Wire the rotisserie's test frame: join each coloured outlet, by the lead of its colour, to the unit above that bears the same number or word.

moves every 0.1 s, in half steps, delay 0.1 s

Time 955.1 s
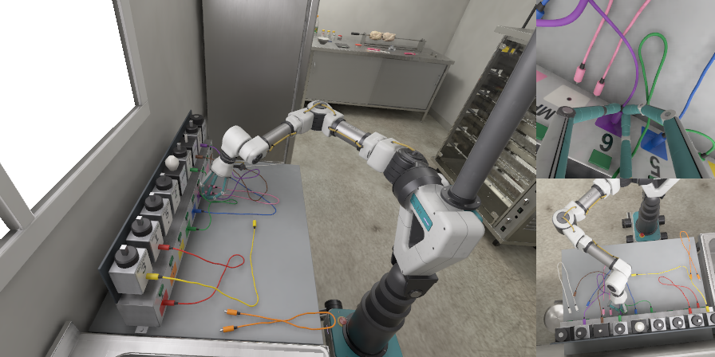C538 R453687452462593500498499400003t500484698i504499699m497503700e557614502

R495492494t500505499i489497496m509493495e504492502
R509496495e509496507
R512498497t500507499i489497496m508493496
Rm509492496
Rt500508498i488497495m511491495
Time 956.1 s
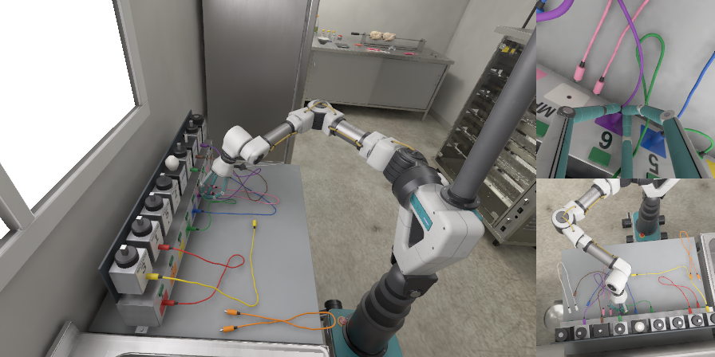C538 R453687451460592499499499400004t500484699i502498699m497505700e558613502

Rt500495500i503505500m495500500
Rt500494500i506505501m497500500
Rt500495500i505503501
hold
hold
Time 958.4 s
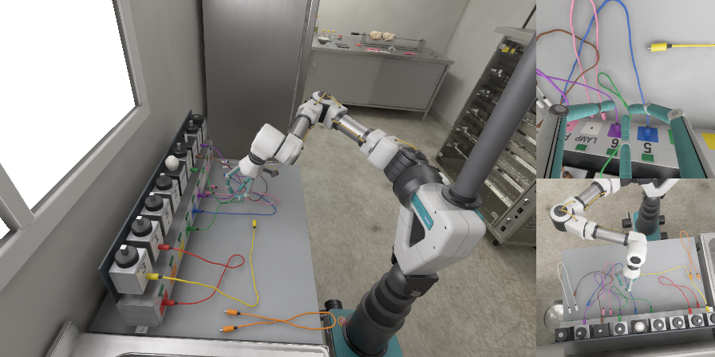C538 R482670440467592521442498418019t500474699i509505699m490505699e558604501

R540498461500544498500
R536502464500544500500
R534506464498544500500
R528514465498544500500
R522520467498544498500
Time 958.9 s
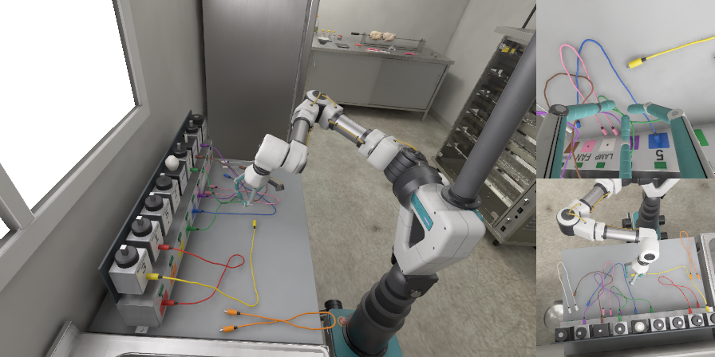C538 R491671433476592530419498442019t500474699i509505699m490505699e551601493

R518526468500544498500
R517528468500544500500
R518530468500544500500e472504465
R518530468500544500500e476492464
R517528470500542500500e477482460
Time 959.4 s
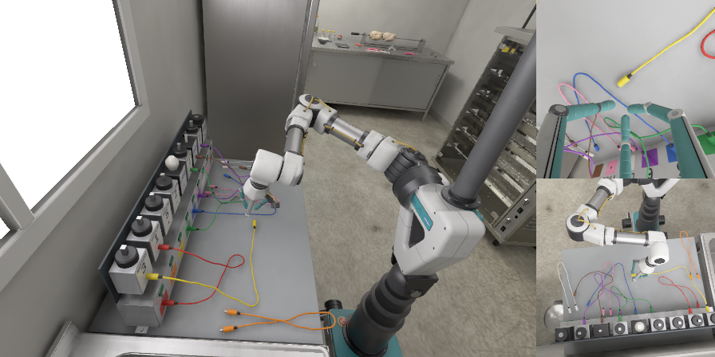C538 R495677427488593536404498472019t500474699i509505699m490505699e544602484

R515526470500540500500e480486464
R513522476500534500500
R510516483498524500500
R507508491498514500500
hold
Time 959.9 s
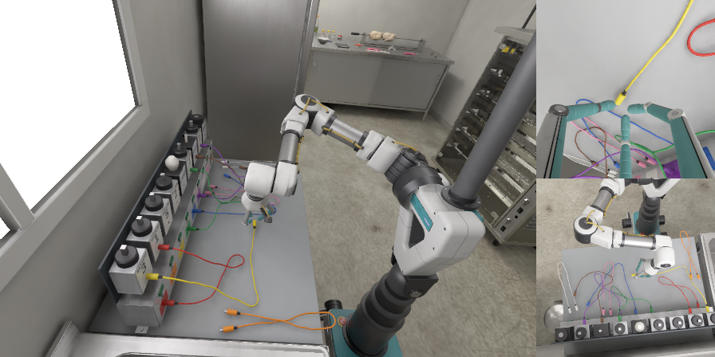C538 R499683422498593537400498498019t500474699i509505699m490505699e539600476

R504498498500502500500
hold
hold
R500522500502498500500
R500544502502496500500
R500558502
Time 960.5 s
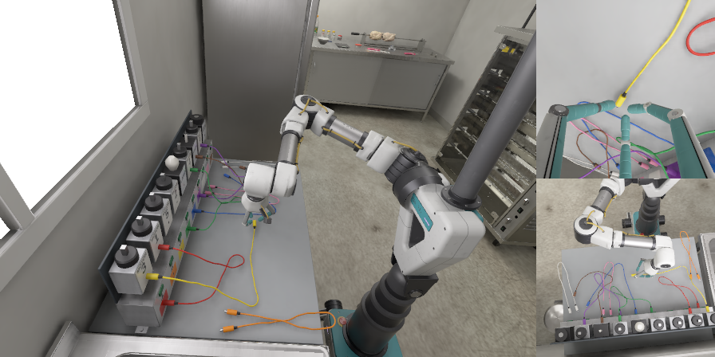C538 R499684422498593537400498499019t500474699i509505699m490505699e539600476

R502552500500496500500
R502538498
R502528498
hold
R502506498t500500501
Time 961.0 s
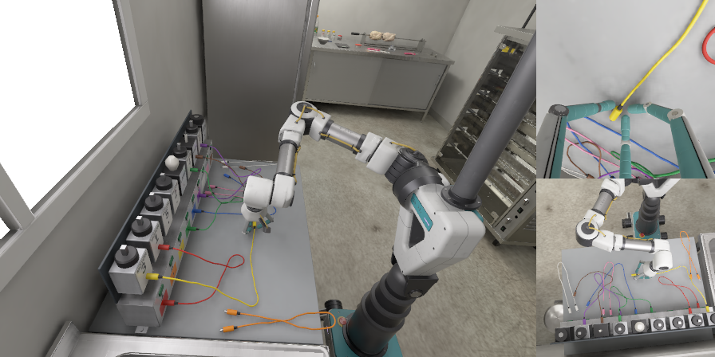C538 R499694422498593538400499497018t500474699i508505699m490505699e538606476

Ri504502502
Ri505501502
Rt500499500i506501502
Rt500503500i501500501m502499500
R504504500t500505500i499499501m504498500
Rm504498500
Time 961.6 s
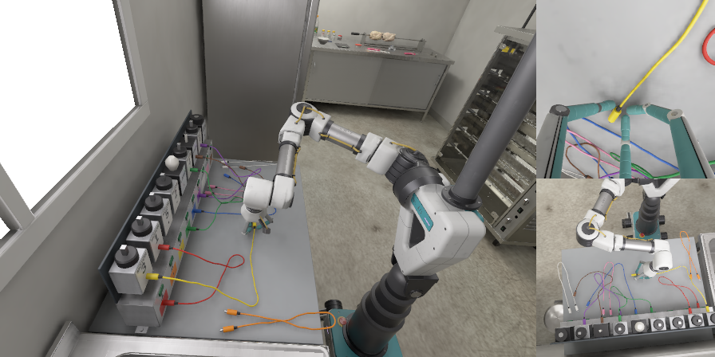C538 R498695422498593538400499497017t500474699i507504698m491505699e538607476

Rt500505500i499498501m504498500
R502504502t500505500i498498501m504498500
Rt500505500m504498500
Rt500505500i498498501
Rt500501500i501500500m503499499
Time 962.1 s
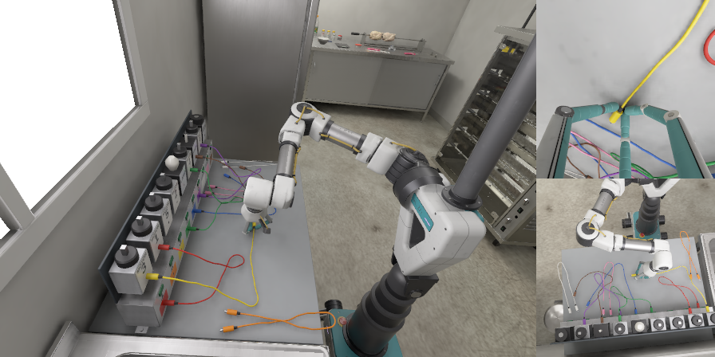C538 R499695422498593538400499497007t500481699i504503699m494503701e538607476

R502504500t500504499i495497498m509496496
Rt500508497i490494495m514493493
R504500500t500511496i487492494m517491492
R506486499t500510497
R508468497i488495495
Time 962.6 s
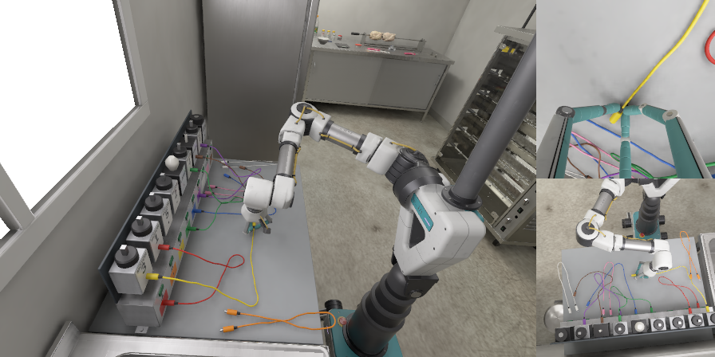C538 R499695422498593538400499497004t500484698i503500698m495502700e538607476

R506448495500494502500t500506498i490496496m513492494e509468505
R499440492500488500500t500505499i492497497m511493495
R486450485500476500500
R474468481502466500500
R463480478502458500500
